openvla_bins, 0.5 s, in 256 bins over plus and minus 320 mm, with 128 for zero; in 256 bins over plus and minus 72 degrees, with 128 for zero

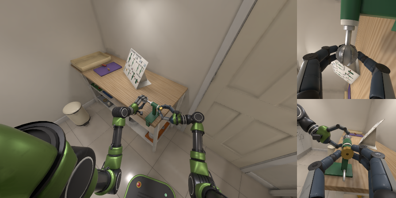R 94 76 711, -78 -45 44, 61 -70 37, 21, tips 0 -19 144, 12 20 146, -12 19 146. L -31 7 779, 64 -56 53, 1 69 72, 43, tips 0 32 145, 12 -28 146, -12 -27 146. Base. Head 16 46. Camera 1550, 0 -69 -72

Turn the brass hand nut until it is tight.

128 127 127 49 82 172 14 128 128 128 128 128 128 128 128 128 128 128 128 128 128 128 56 128 128 128 128 128 128 128 128 128 128 128 128 128 128
